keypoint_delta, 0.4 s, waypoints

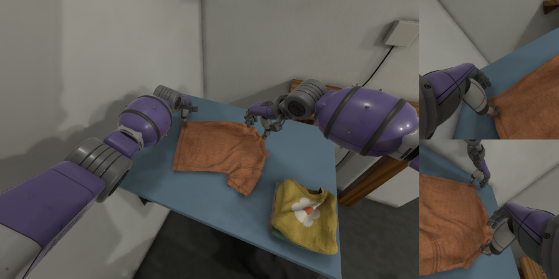R 159 438 441, 9 99 11, -57 -4 82, 52, tips 15 13 124, 21 80 125, 4 80 125, -12 81 122. L -94 511 591, 2 99 14, -14 14 -98, 52, tips 15 -13 124, 21 -80 125, 4 -81 125, -13 -81 121. Base. Head 8 48. Camera 545, 0 74 67, 100 0 0

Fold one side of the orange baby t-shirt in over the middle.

R490500464473501483512501493t500500500i500501500m500500500r500499500 L495462481501500498506501497t500501499i500500500m500500500r500500500 B500500500
